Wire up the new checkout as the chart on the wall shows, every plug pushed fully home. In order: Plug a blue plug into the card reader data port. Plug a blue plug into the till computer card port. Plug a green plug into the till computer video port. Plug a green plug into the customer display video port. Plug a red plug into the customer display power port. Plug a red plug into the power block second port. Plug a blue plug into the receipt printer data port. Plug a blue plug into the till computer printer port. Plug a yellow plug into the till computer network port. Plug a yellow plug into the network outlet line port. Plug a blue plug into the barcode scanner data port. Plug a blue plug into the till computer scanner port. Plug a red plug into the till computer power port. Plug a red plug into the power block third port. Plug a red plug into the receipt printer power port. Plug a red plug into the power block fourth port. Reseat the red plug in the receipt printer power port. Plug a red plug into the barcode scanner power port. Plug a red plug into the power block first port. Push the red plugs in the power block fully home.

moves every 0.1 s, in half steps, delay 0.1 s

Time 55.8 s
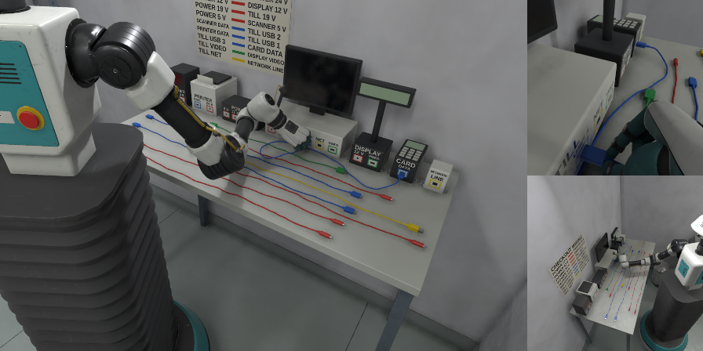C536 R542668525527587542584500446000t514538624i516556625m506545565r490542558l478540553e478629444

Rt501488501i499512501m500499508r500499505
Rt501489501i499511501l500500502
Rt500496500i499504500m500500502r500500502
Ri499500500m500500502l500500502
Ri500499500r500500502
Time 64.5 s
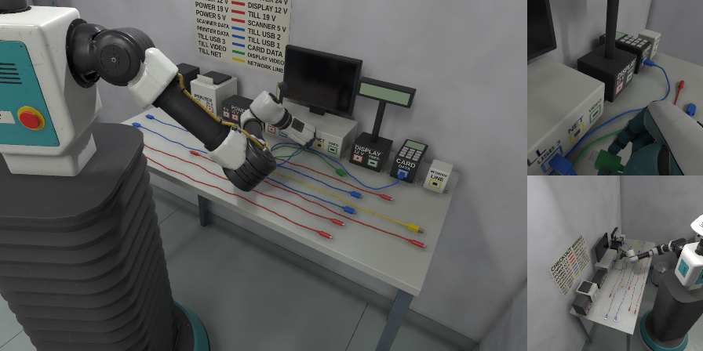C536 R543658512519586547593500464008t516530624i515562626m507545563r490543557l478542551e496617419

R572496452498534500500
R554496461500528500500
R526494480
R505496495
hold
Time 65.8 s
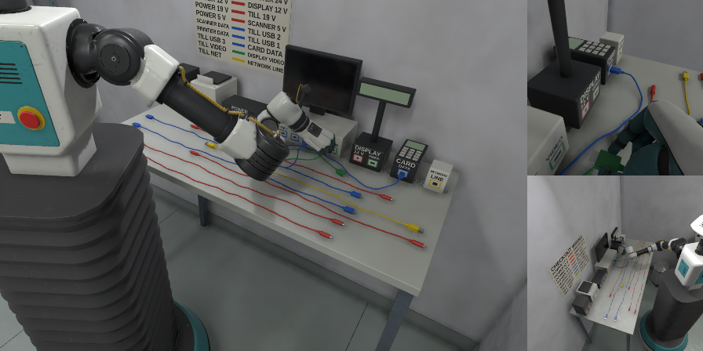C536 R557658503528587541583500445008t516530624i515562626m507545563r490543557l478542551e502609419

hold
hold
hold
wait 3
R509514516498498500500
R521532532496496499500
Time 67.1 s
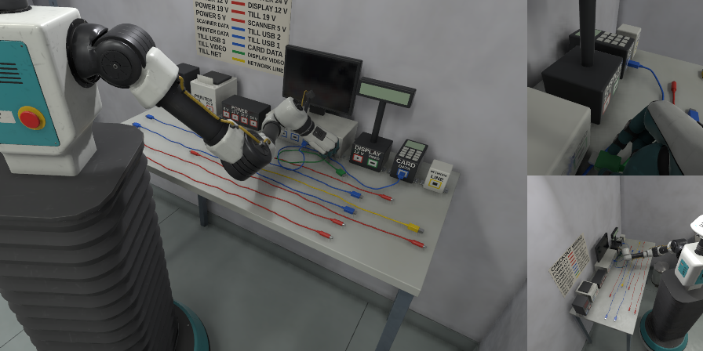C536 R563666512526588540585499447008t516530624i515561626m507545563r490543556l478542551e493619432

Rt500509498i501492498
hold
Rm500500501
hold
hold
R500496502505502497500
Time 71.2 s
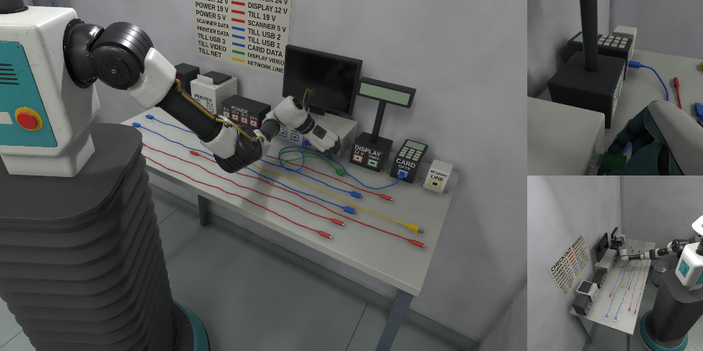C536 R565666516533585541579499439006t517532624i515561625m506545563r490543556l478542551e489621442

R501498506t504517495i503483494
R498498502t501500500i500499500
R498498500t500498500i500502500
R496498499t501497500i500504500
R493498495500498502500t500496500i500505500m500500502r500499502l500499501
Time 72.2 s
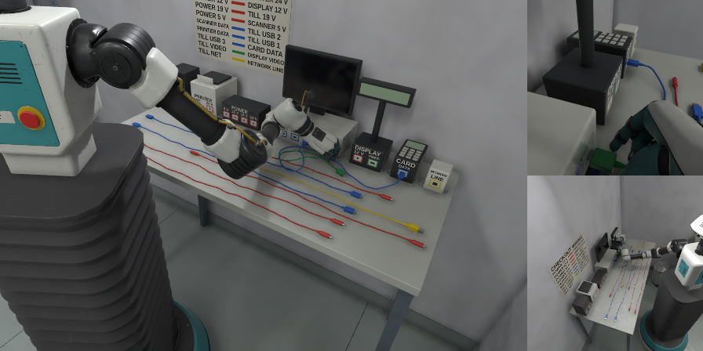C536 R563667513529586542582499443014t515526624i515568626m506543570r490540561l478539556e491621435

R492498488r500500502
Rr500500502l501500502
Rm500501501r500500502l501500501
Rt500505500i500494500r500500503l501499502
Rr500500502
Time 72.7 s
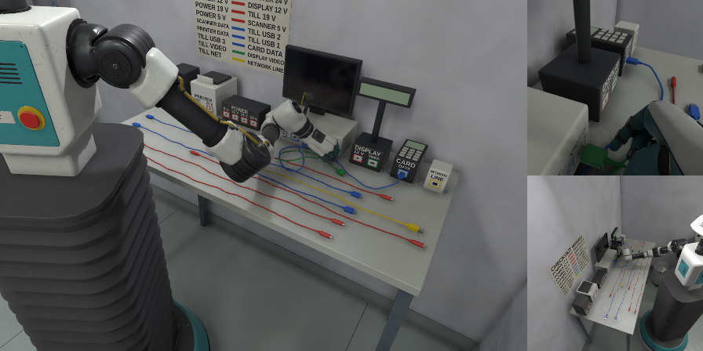C536 R562667511527587542584500446014t515526624i515568626m506543574r490540565l479540559e493620431

Rt500505500i500493500
Rt500504500i501493500
Rt500504500i501493500
Rt501503499i501495498l500500499
Rt501507497i501492496m500500498r500500498l500500498
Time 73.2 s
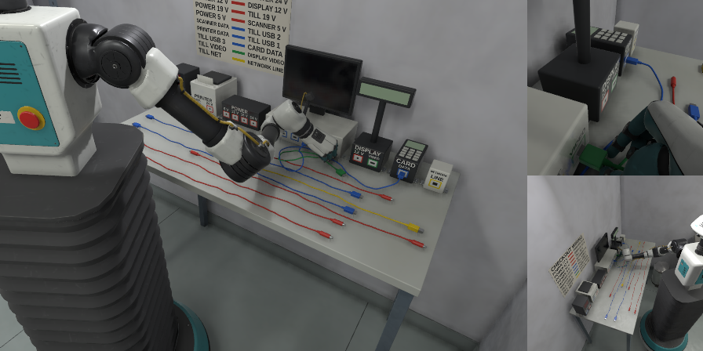C536 R562667511527587542584500445003t515533625i516558626m506544574r490540566l479539560e493620431

Rt501508497i501492496m500500497r500500497l501500497
Ri501492498m500500497r500500497
Rt500508498i501492498m500500497r500500497l501500497
Rt500508499i501492498m500500497r500500497
Rt501508498i502492497m500500497r500500497l500500498
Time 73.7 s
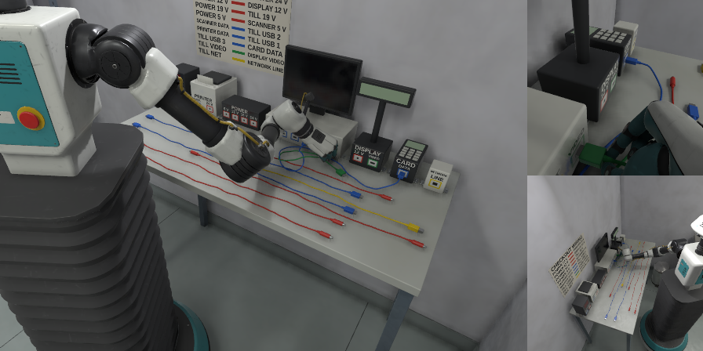C536 R562667510527587542584500445000t515537623i517553624m506544570r490540562l479539556e493620431

Rt501510497i502490496m500500497r500500497l500500498
Rt501512496i502488495m500500497l500501498
R499494504t501513495i502486494m500500497r500501497l500501498
R501496508m500500497l500501498
R504496513m500500497
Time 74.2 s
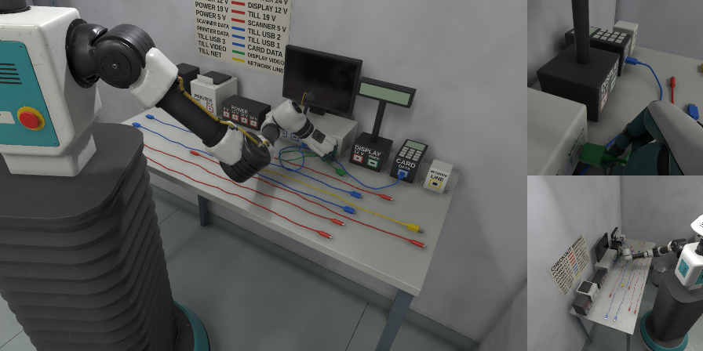C536 R562667511527587542584500445000t514542622i517549623m506544565r490541557l479540552e493620431

R504498513i502491496m500501498r499501499l500501499
R504496511t501498503i499503503m500499511r500500509l500499508
R503500509t501499502
R503502509t501501502i499504501
R503500509t501505500i500501499
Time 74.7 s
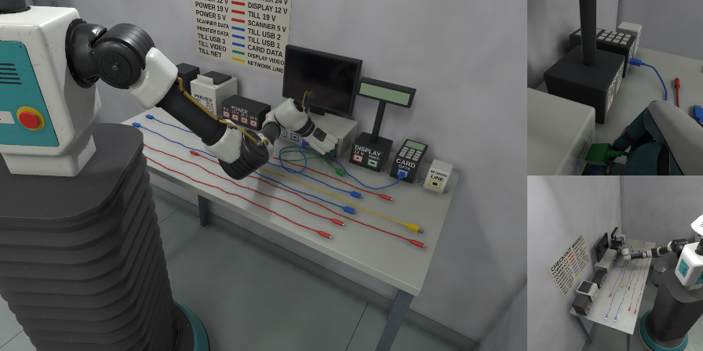C536 R563667513527587542584500445000t514540624i516555627m506543572r490540565l478539559e492620434

R503494509t501505500i500500499
R501496508t501506500i500500499
R501500508i501496499
Rt502508497i502486496m500501500r500500499l500500499
R499500506t503516494i504479492m500500498r500500497l501500497
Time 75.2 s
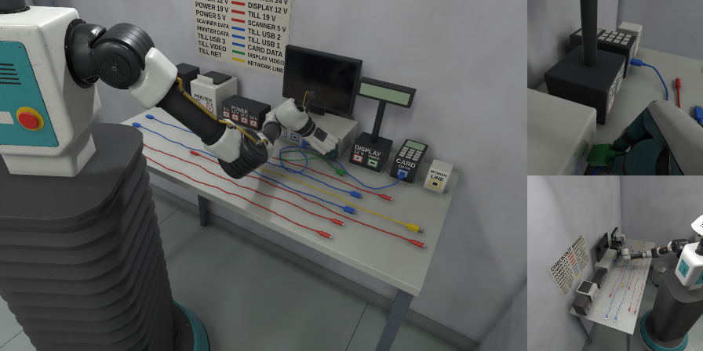C536 R564667513527587542584500445000t513543626i516555627m506543572r490541566l478539560e492620435

Rt503520492i504476490m500500497
R497498506m500500497r500500497l501501497
Rm500500497r499500497
Rm500500497l500500498
Rm500500497r500500497l500500498
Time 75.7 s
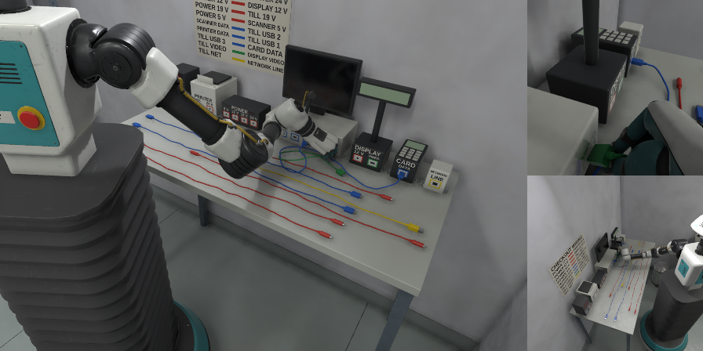C536 R563667513527587542584500445000t513543625i518551626m506543566r490541561l479540555e492620435

Rm500501498l500500498
Rm500501498r500501497l500501498
Rm500501499l500501498
Rm500501499r500501498l500501498
Rr500501498
Rl500501499
Rr499501499
hold
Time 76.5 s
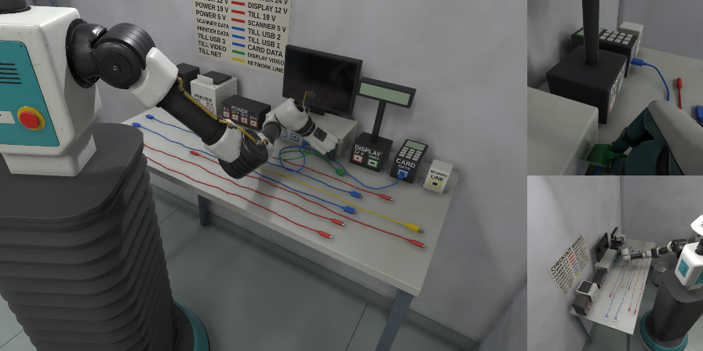C536 R563667513527587542584500445000t513543625i518551626m506545562r490542556l478542551e492620435

Rr500501500
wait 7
Rt504520492
R498496500t503513495i501487494m500499502r500499502l501499501
Rt503497499i499506501m500499506r500497503l501499503
Rt502484500i498513500m500499510r500498508l501497506
R498498500i498517501m500501508r500499505l501498506
R500498498t500497501i499503501m500500507r500500506l500499505
Rt500508500i500493500
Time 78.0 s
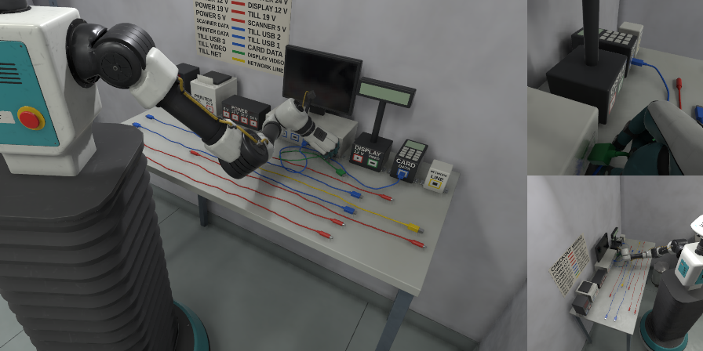C536 R563667513527587542584500446007t515531625i516563626m506544571r490540563l479539557e492620435

R500498500i501489498m500499502
Rt501509499i502489498
Rt500508499
Rt500502499
Rt501506498i501495498
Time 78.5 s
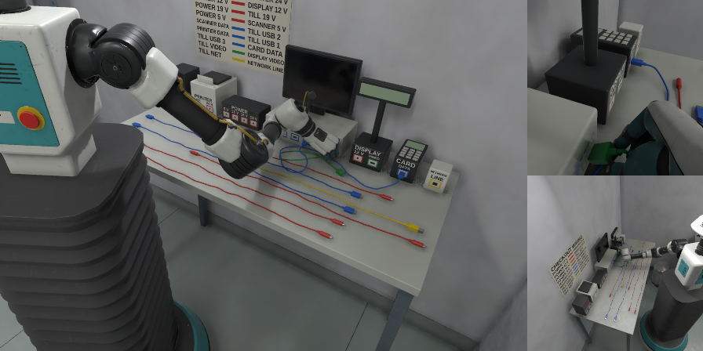C536 R564667513527587542584500445000t514540625i517553626m507543574r490540566l479539559e492620435

Rt502513496i502488496m500500498r500500497l500500498
Rt503519493i503483493m500500497l501500497
R496496501m500500497r500500497
R496494501t503517493i503483492m500500497r500500497l501501497
R492496497m500500497r500500497
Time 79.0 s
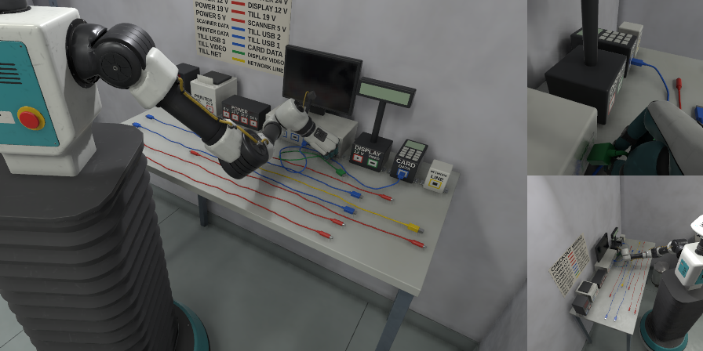C536 R563667513527587542584500446000t514543624i517552626m507543570r490540563l479539557e492620435

R491498492t503512495i502488495m500500497r500500497l500500498
R495498495t503513495i501486495m500500497r500500497l500500498
R500496502t503515494i501484493m500500497l500500498
R503498507t503517493i503482492r500501498l500501498
R503502507t503510497i502490496m500501498r500501498
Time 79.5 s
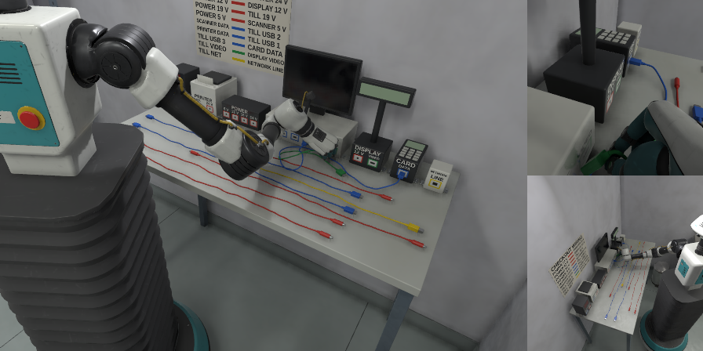C536 R563667513527587542584500446000t512545623i517550625m507543565r490540558l479540553e492620434

R501498504t505505499i501495498l500501499
R499492504m500501499r499501499l500501499
R500494502t505508498i501492497
R500498500t506510497i502489496r499502499
Rt506512496i502488495
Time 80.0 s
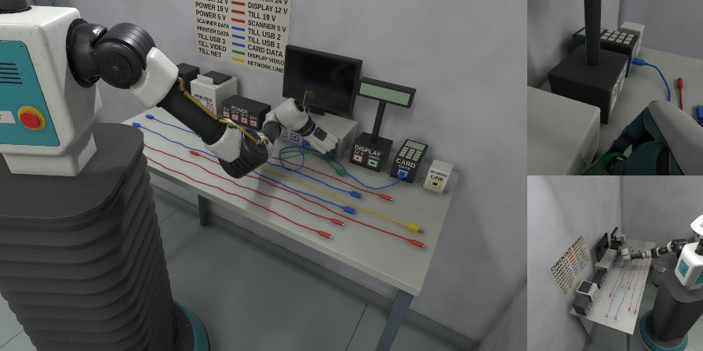C536 R564667514527587542584500446000t510544624i517552625m507545563r490542557l478542551e491620436

R496496497t506514495i502486494
Rt506515494i502485493
Rt507516494i503484493
hold
Rt507510497i501490496
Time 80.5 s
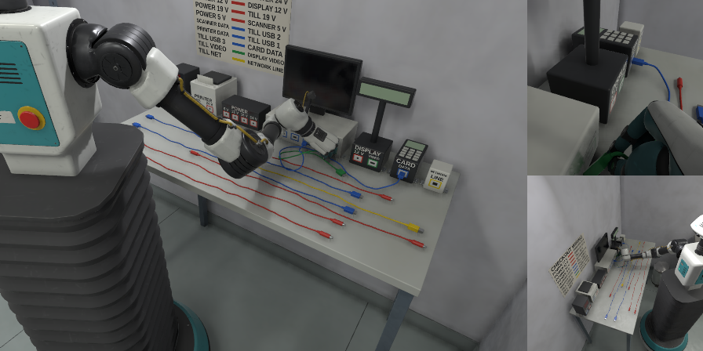C536 R564667514527587542584500446000t509546623i518550625m507545563r490543556l478542551e492620435

Rt506505499i500494498
hold
Rt506508498i501491497
R498494498t507510497i502489496
Rt506512496i502487495
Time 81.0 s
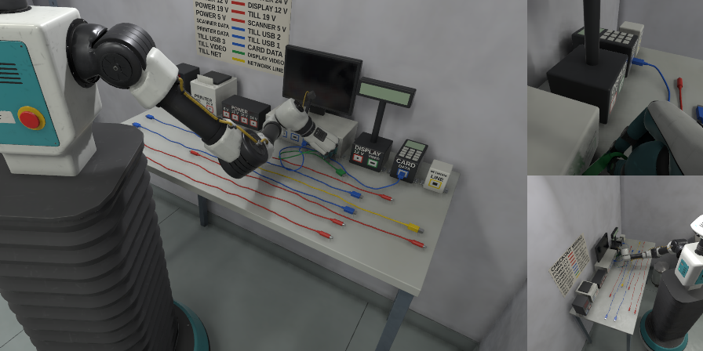C536 R564667514527587542584500446000t510544624i517551625m507545563r490543556l478542551e492620435

Rt507514495i502486494
Rt507516494i503485493
Rt507514495i502487494
Rt507509497i501493497
Rt507507498i501494498
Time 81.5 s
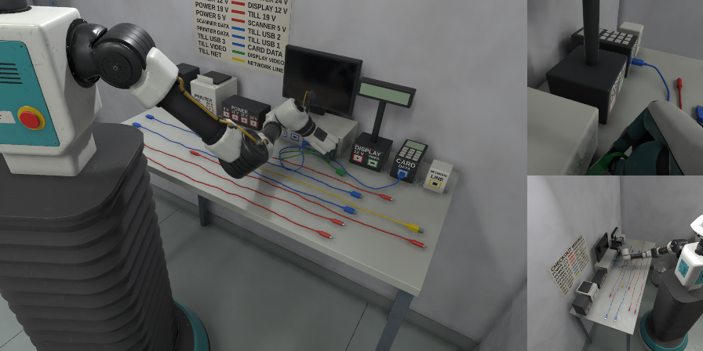C536 R564667514527587542584500446000t508545623i517549625m507545563r490543556l478542551e492620435

hold
R496496499t507508498i502491497
Rt507510497i502489496
Rt507512496i502488495
Rt506507498i500493497
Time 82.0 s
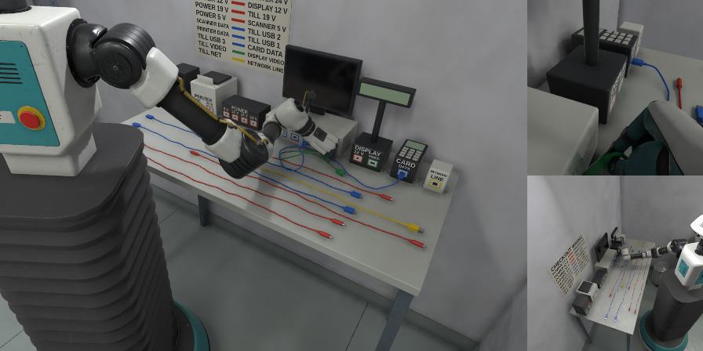C536 R563667514527587542584500446000t509545623i518550625m507545563r490543556l478542551e492620435

hold
hold
R491500492t507509497i502492497
R482504485t507511496i502490496
R477506480t507512496i502488495
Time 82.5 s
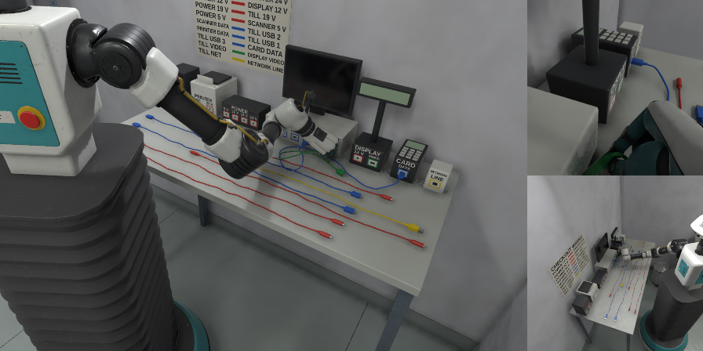C536 R563668513527587542584500446000t509545623i517550625m507545563r490543556l478542551e492620433

R479506482t506506499i500493498
R479506482
R479506482
R479506482t507508498
R481506482t507509498m500500501
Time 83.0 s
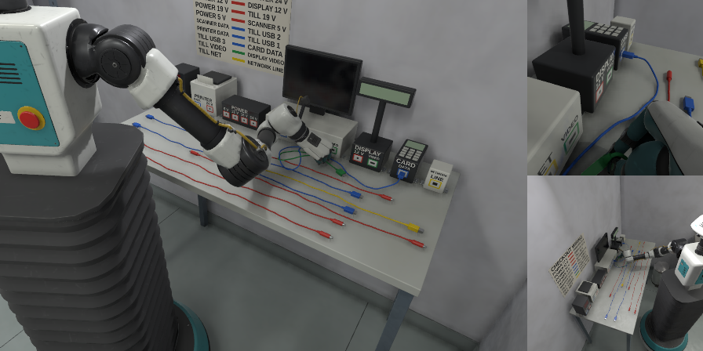C536 R558670509527587542584500446000t509544624i517550625m507545563r490543556l478542551e492621428

R486504489t506502500i500500499m500500503r500499502l500499501
Rt506489501i499512501m500500506r500498506l501498505
Rt507485500i498519501m500500506r500499506l500499505
Rt505482500i499519500m500500506r500499504l500499504
Ri499512499r500500502
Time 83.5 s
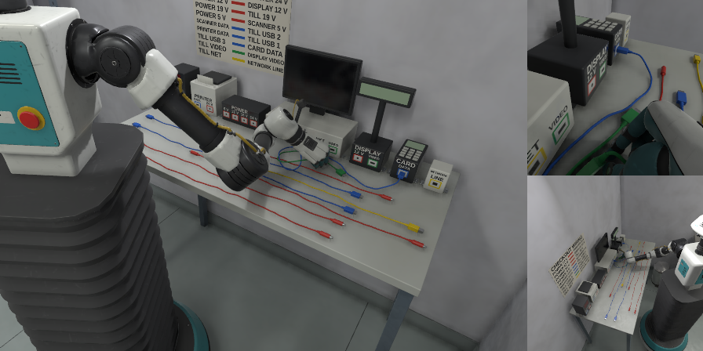C536 R555671506527587542584500446001t514535625i516559626m507544569r490541561l478540555e492621425

Rt500493500r500500502l500500502
Rm499500502r500500502l501500502
Rr500500502
Rl501500501
R498496500m500499501r500499501
Rr500499501
R498494500
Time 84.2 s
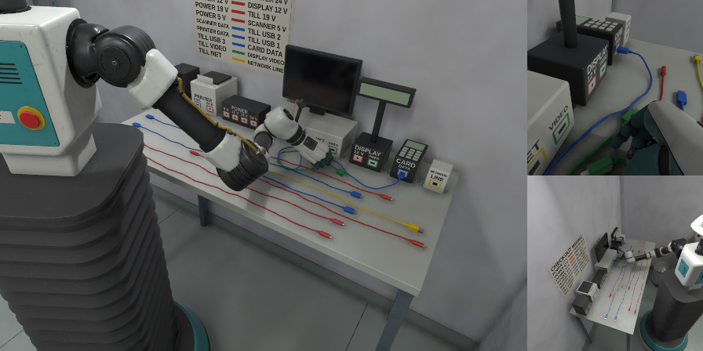C536 R555671506527587542584500446019t515523624i515571625m506544574r490540566l479540559e492621425

R498484500l500499501
R498472500
R496466501500498500500
R493464507500492500500
R487462516500482500500
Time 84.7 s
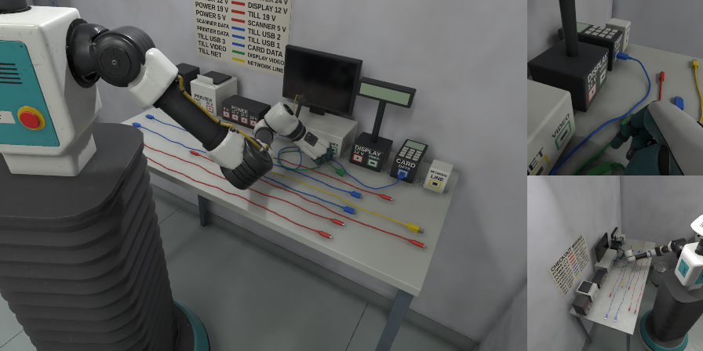C536 R555665507526586543585500447019t515523624i515571625m506543574r490540566l478539560e495618423

R482462523498474500500
R483472517500480500500
R490486508500490500500
hold
hold
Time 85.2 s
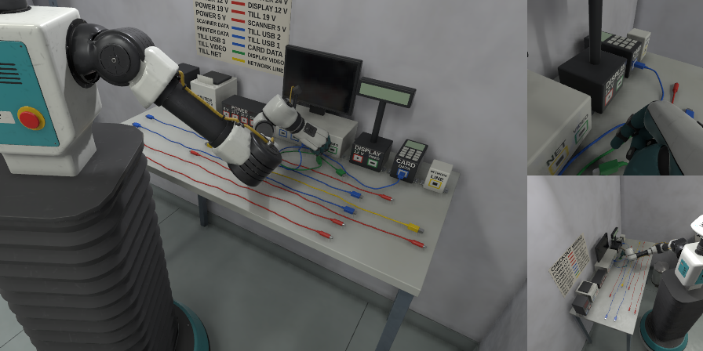C536 R552660510521587545591500459019t515523624i515571625m506543574r490540566l478539560e499614420

hold
Rt500496500i500503500
hold
Rt500497500
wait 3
R500500498500492500500
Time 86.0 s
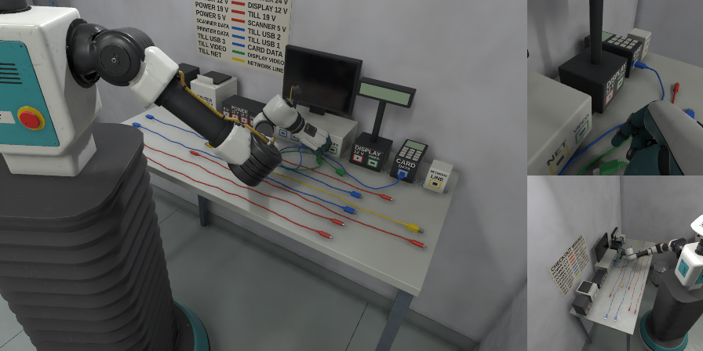C536 R552660510520587545591500459024t515519624i515574625m506543574r490540566l478539560e499613420

R505504497500480500500
R507506495500470500500
R507508497500466500500
R507508497500464500500
R507508497500464500500
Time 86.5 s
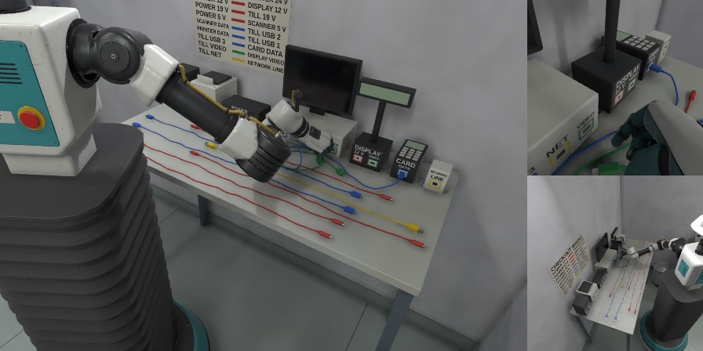C536 R554663509511587549598500479024t515519624i515574625m506543574r490540566l478539560e505603413

R507506497500464500500
R507508497500466500500
R507510497500468500500
R507512497500470500500
R504514499500478500500
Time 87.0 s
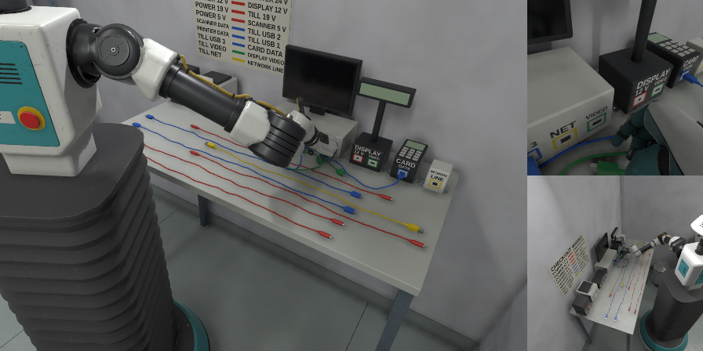C536 R555665509497587550600500506024t515519624i515574625m506543574r490540566l478539560e510594411

R502518498500488500500
R494516499
R486508498
R482500497
R480496497
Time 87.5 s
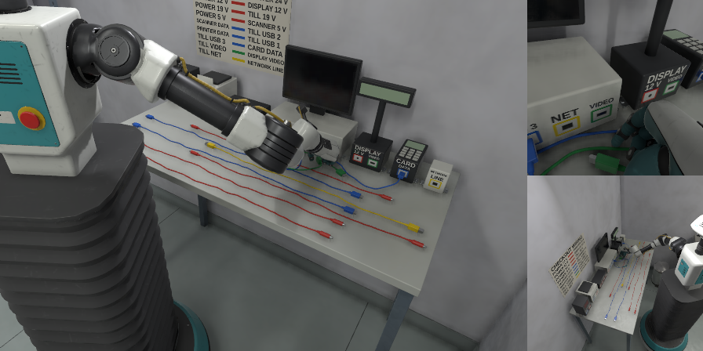C536 R555670508491587549599500517024t515519624i515574625m506543574r490540566l478539560e508598410

R480496497
R480496497
R482496499
R482494499
R486484498
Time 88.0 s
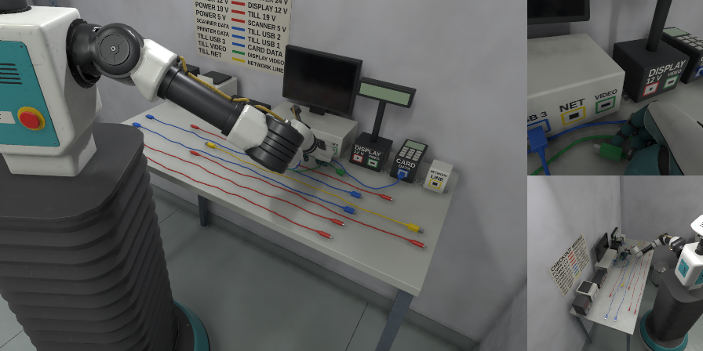C536 R550670508492587549599500517024t515519624i515574625m506543574r490540566l478539560e508596408

R493470495
R499464492500500498500t500503500i500499500
R497474491500500500500t500509499i500493499m500500498r500500499l500501499
R493488495t500503500i500498500m500501500r500501500e524426539
R494496499t501508499i501492499m500500499r500501499l501500499e509470520
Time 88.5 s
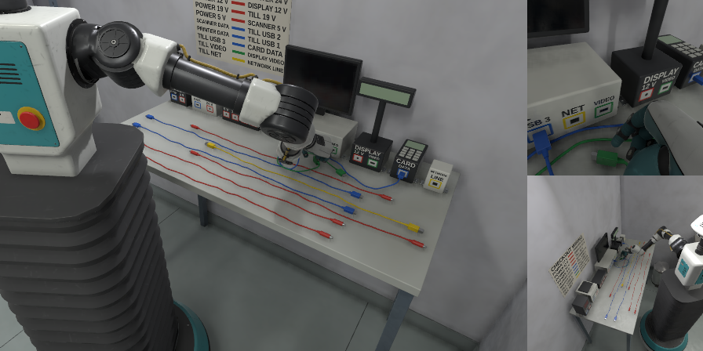C536 R549665506492587549599499517017t515524624i515571625m506543573r490540566l478539559e517575415

Rt500498500i500501500m500500501r500500501l501500501e501496504
hold
Ri499503501
hold
hold
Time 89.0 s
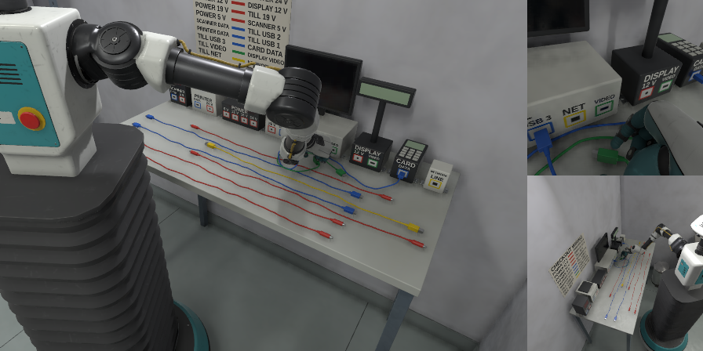C536 R549665506492587549599500517019t515523624i515572626m506543574r490540566l479539560e517575415

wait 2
R502492500e498502498
R510488502496500497500e498506498
R518486501494502497500e498508498
R522486502492502497500e496512497
R526486503491502496500e496514497
R526486503491502496500e496518499
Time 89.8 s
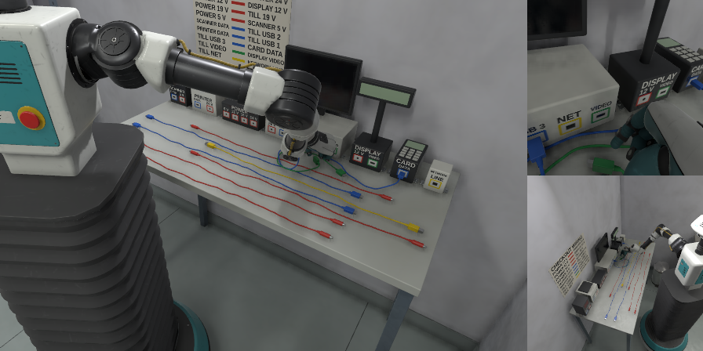C536 R553663507494589546599499516019t515523624i515572626m506543574r490540566l479539560e516577415

R524486502488500498500e496520499
R520490500486498501500
R514492499485498505500
R506496499486496508500
R497498504486492510500
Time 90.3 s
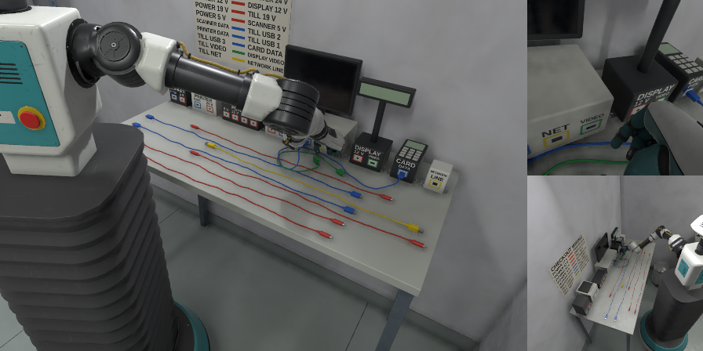C536 R559662507492593535599502517019t515523624i515572626m506543574r490540566l479539560e516580416

R491500505488488512500
R485502505490486512500
R483500507492486511500
R480500509494488511500
R480498509494488509500
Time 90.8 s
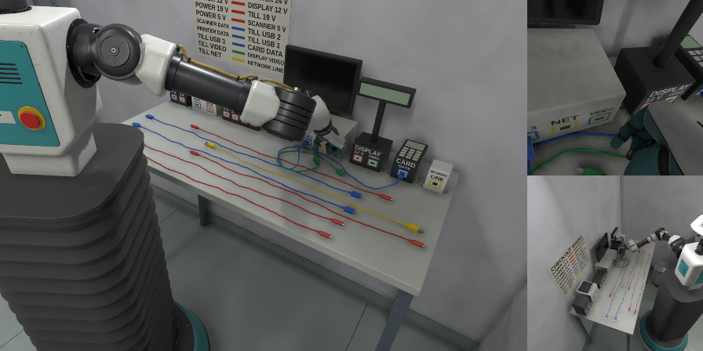C536 R556663508479594525595514526019t515523624i515572626m506543574r490540566l479539560e514585418

R483498505497490508500
R487496504499494506500
hold
hold
hold
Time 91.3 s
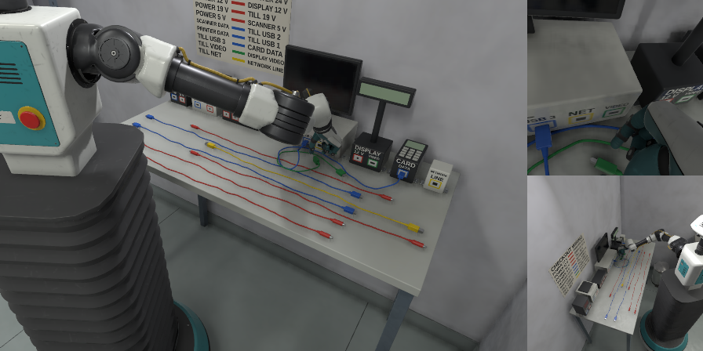C536 R553664510472593522593520531019t515523624i515572626m506543574r490540566l479539560e514586419

R498510498i500498499
R497524495498500498500t500505500i500494499m500500499r500500499l500500499
R496526497t500504500i500495500m500500501
R498518500i500498500m500501500
R498516500i500499500m500500501
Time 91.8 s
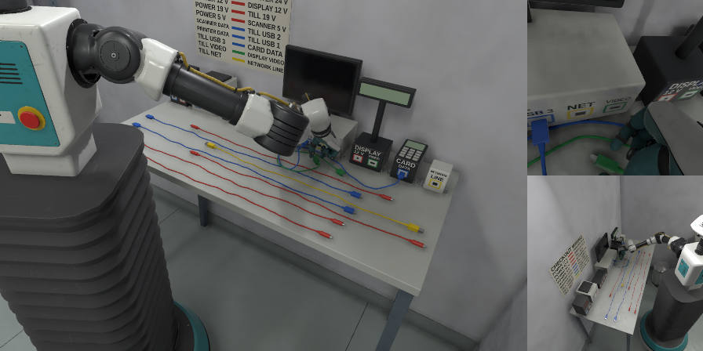C536 R553668509473594522593520531013t515527624i515567625m506543574r490540566l479539559e511595419

R496514497t500503499i500497499m500500499
R496508499t500499500i500501500m500500501r500500501l500500501
Rt500503500i500497500m500500499r500500499l500499500
Rt501506499i501494499m500500497r500500497l500500498
Rt500502501i500498501m500500501r500500501l501500500
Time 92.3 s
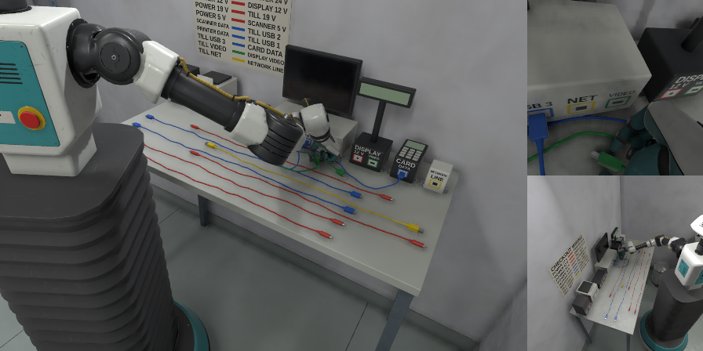C536 R553671509473594522593520531012t515528624i515566625m506543574r490540566l479539560e509599419

Rt500502501i500498501m500500502r500500502l500500501
Rt499501501i499498501r500500502
Rt499504500i500494500
Rt500505500i501494500
Rt500505500i501494500
